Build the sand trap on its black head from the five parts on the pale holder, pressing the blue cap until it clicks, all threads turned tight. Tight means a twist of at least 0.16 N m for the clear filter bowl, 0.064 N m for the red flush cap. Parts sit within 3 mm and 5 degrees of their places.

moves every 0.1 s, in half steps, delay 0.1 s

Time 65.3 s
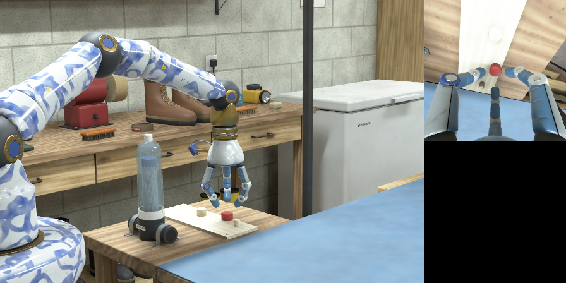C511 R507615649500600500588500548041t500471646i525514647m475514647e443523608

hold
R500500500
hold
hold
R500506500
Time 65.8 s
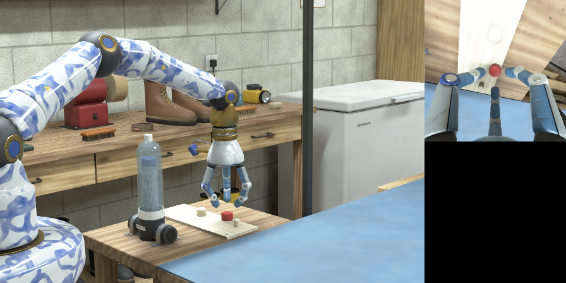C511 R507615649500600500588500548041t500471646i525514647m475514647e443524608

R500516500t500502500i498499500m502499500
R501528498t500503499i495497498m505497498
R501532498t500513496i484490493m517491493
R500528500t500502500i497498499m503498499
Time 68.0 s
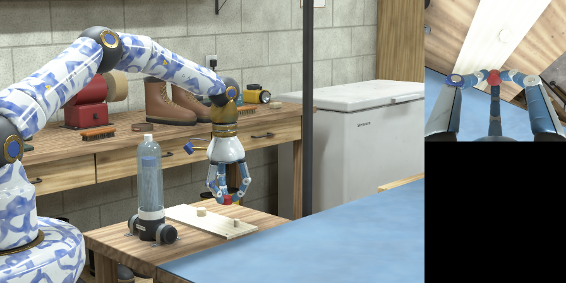C511 R507607649500600500558500582021t500479645i515509644m485509644e444518604

R467400481497396501500i486492492m515492492e472426462
R453406473497396501500t500512495i485491491m516491491e465420455
R440414467497398501500t500513494i484490490m517491490e459418446
R432422462497400501500t500514494i483490490m518490490e454420439
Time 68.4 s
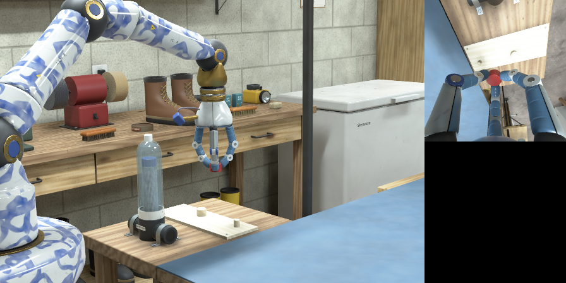C511 R498587644501600500484500599021t500479645i515509644m485509644e436500594

R426426460497402501500t500515493i482490489m519490489e455426434
R426428460497404501500i481489488m519489488e458434429
R426426460497402501500t500516492i480489487m520489487e460440426
R427428461496404502500t500517492i479488487m521488487e462450427
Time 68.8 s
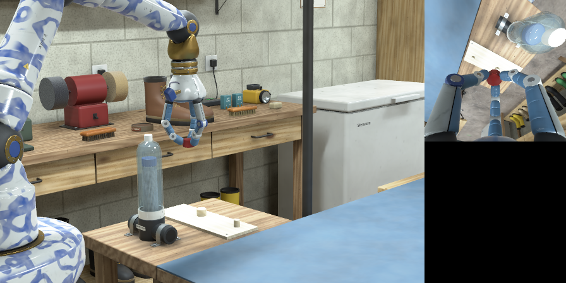C511 R482571635501600501422500563021t500479645i515509644m485508644e427485579

R426430460496408502500t500518491i479488486m522488485e462456427
R430436461497414501500i478487486m523487485
R440456467497416501500t500519490i477487484m524487483
R454478475497420501500t500520490i476486484
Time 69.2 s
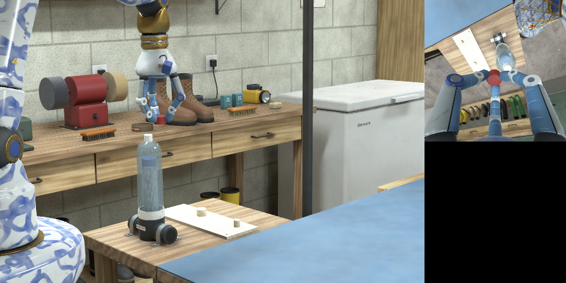C511 R469559628501600501400501509020t500479645i514509644m486508644e420478566

R473500487496432502500t500521489i475486483m525486482
R487514494497452501500i475485482m526486481
R497514498499474502500t500522488i474485481m527485480
Rt500523488i473484480m527485479
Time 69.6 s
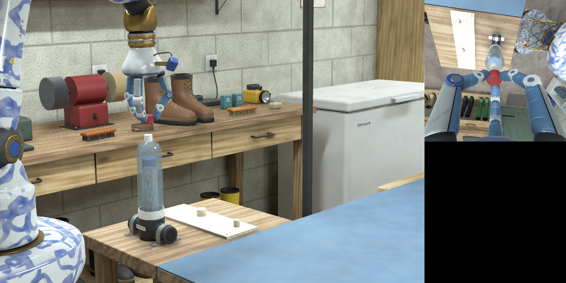C511 R464559625500600500407500464020t500479645i514509644m486508644e418476560

R500500500t500524487i472484479m528484478
hold
R500500500t500525486i471483477m529483477
Ri470482476m530483476
Rt500526485i469482475m531483475
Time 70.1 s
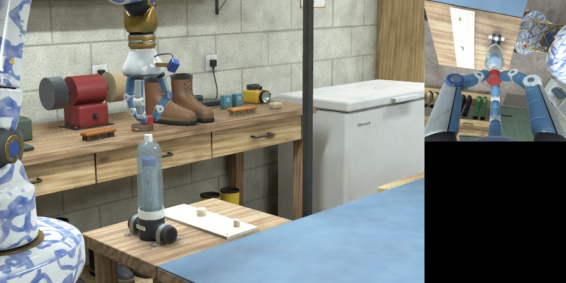C511 R464559625500600500407500464020t500480645i514509644m486508644e418476560

Rt500527484i469482474m532482474
R500502500
R500508500
R500516500
R503524499500496500500
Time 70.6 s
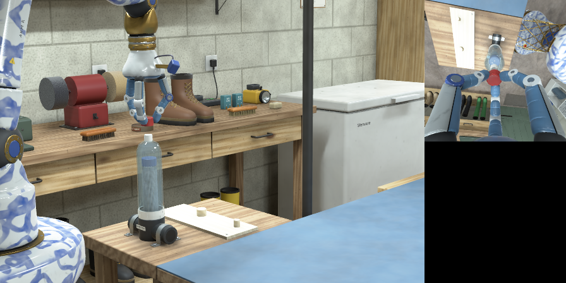C511 R464561625500600500407500464020t500480645i514509644m486508644e418476561

R503526499500490500500
R502522501500474500500
R500518500500458500500
R498514499500454500500
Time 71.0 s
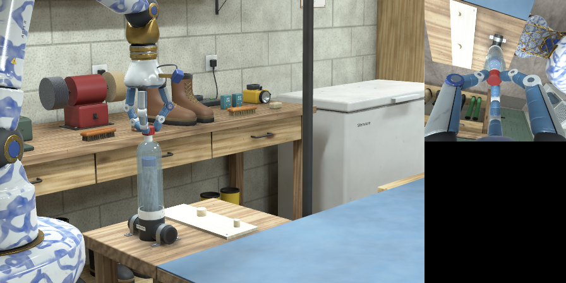C511 R464566625500600500415500447020t500480645i514509644m486508644e420477562

R501510498501460498500
R501506498501476498500
hold
R500504500499498502500
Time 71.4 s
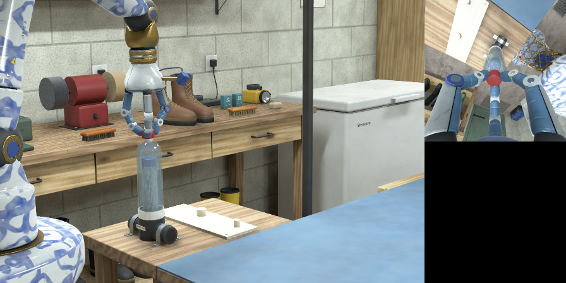C511 R464567625500600501427501432020t500480645i513510643m485508644e420477562

hold
Ri470480474m533483473
R500504500500508500500
R500504500500550500500
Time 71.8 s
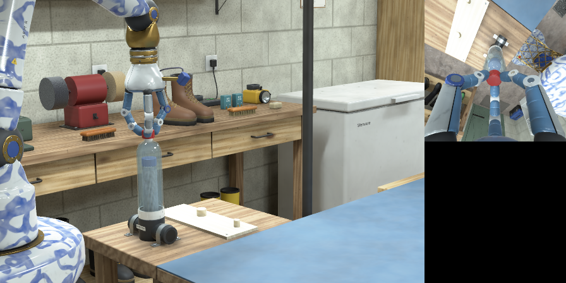C511 R464567625500600501426500433020t500480645i514509643m485508644e420477562

R499504502500594500500
R499504502500616500500
R500504500499622502500
R500504500501620503500
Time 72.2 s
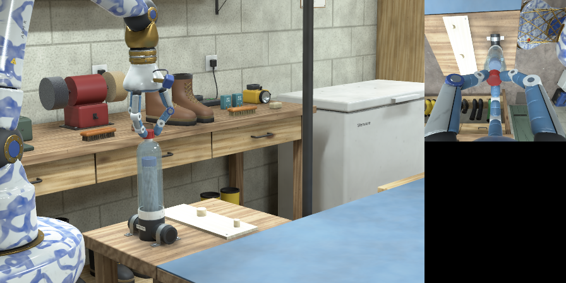C511 R464567625500600501400500493019t500480645i514509643m486508643e419477562

R500504500502620501500e489502512
R500504500500622500500
R500504500499622502500
R501504498501620503500
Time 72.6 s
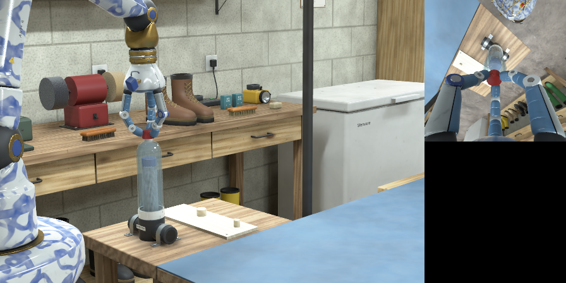C511 R464567625501600500431500573019t500480645i514509643m486509643e417477564

R501504498502622501500
R501504498502622501500
R501504498502622501500
R501502498501622503500
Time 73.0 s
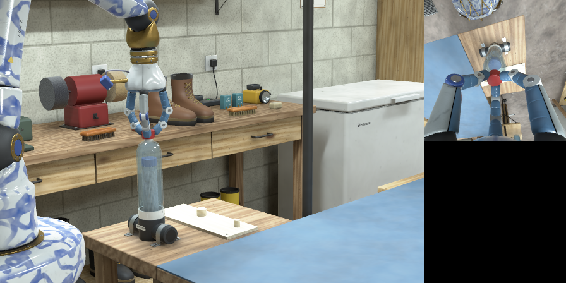C511 R465567625501600500514500599019t500480645i514509643m486509643e416477565

R501502498501620503500t500526485
R499504497502620501500e486504510
R499502497502622501500
R499502497502622501500
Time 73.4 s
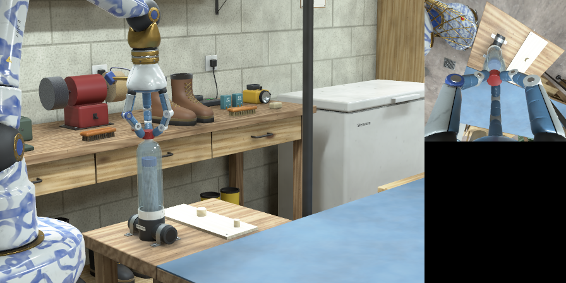C511 R465567625500600500591500541019t500480645i514509644m486509643e414478568

R499504497502620501500
R498502499500620500500
R498502499500620500500
R497502498502622501500e482502512
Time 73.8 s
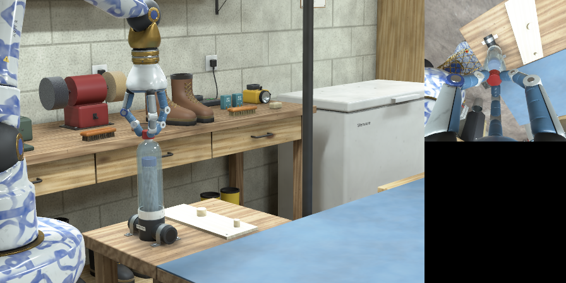C511 R465568625500600500590500456019t500480645i515509644m487509643e412478569

R497502498503620499500
R498502499500620500500
R498502499500620500500
R497502501500622500500
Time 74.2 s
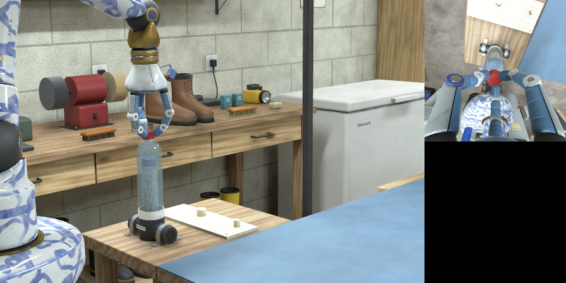C511 R465568625500600500523500403019t500480645i515508644m487509643e408479572

R497502501500622500500
R497502501500622500500t500526486i468481473m531481474e470514528
R498502499500612500500t500520490i474485481m525485481e462520535
R498502499500572500500t500507497i490494495m509494495e467520531
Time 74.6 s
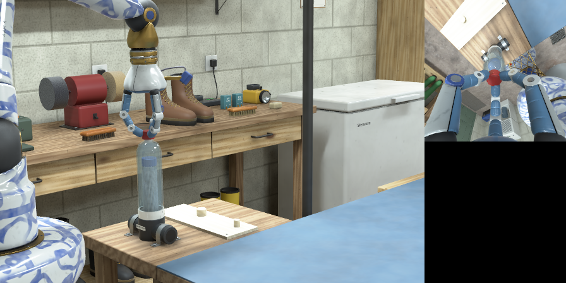C511 R464568625500600500440500420020t500479645i515508644m486508643e402482578

R500500500500526500500t500500499i501500500m500501500
Rt500499500i501501500m500501500
Rt500499500i501501500m499501500
Rt500499500i501501500m499501500
Rt500497500i503502500m497502500
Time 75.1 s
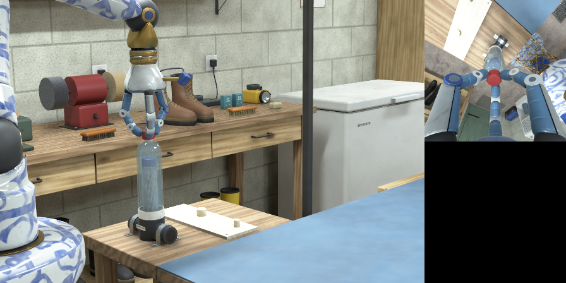C511 R464568625500600500431500427025t500477645i517510644m484510644e400483580

Rt500497500i503502500
Rm498502500
R500498500500492500500t500498500i504502501m496502501
R502498501500452500500t500498501i504503502m495502502
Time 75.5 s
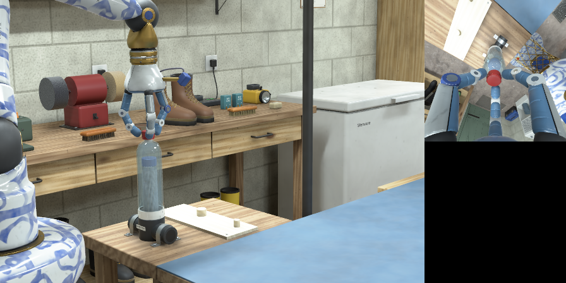C511 R464568625500600500432500427031t500474645i520511644m481512644e400483580

R502500501500408500500t500498501i504503502m495502502
R502500501498386499500t500498501m496502502e524486478
R499498502498380499500i502501501
R499498502500382500500
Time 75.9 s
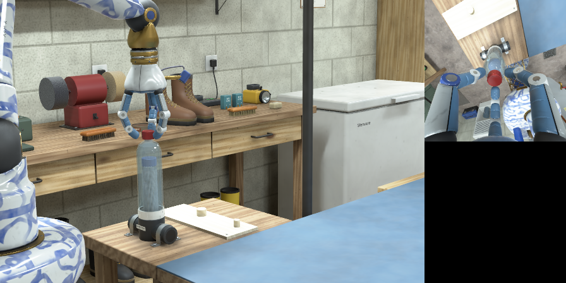C511 R464568625500600500504500400040t500471647i524514646m476514647e405480575

R501500498500380500500
R501500498500382500500i501500500m499500500
R500498500500382500500t500502500i498499500m502499500
R500498500500382500500t500505498i493496497m507496497
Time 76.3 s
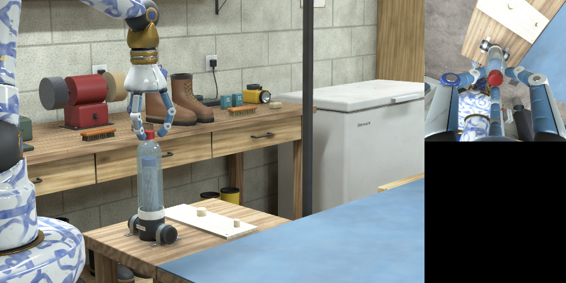C511 R464568625500600500573500431041t500471647i525514647m475514647e409479571

R500500500498382499500t500502500i498499500m502499500
R500500500498380499500t500506498i493496497m507495497e507498493
R500498500500382500500t500499501i502501501m498501501
R500498500500382500500
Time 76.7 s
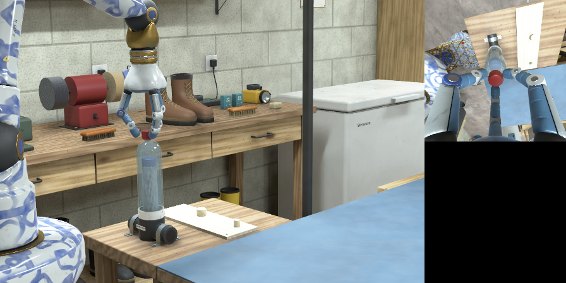C511 R464567625500600500599500514030t500476645i519511645m481511645e412478568

R501500498498382499500
R500500500498382499500i502501501
R500500500498382499500
R500498500498380499500
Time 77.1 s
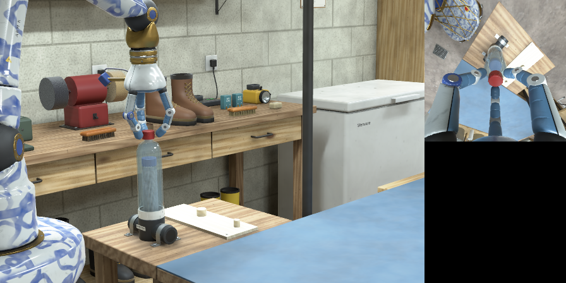C511 R464567625501600500542500591036t500474646i522513647m478513646e415477566

R500500500497382501500
R500500500497382501500
R502500501500382500500
R500498500500380500500e502500497
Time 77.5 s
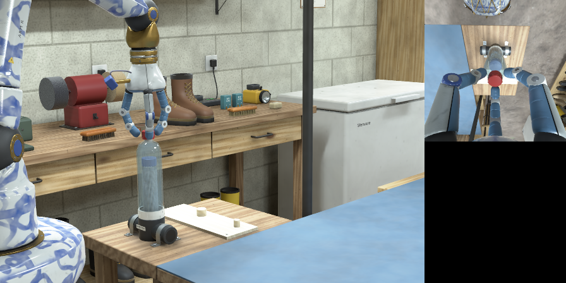C511 R464567625500600500456500590036t500474646i523513647m478513646e417477564

R500498500498382499500
R500500500498380499500
R501500498500382500500
R500498500500380500500
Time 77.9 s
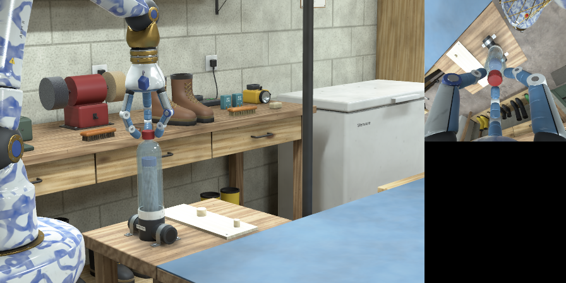C511 R464567625500600500403500523036t500474646i523513647m478513646e418477564

R500498500498380499500
R500500500498380499500
R500500500500388500500t500503500i498499500m502499500
R500500500500432500500t500508500i493496500m507496500
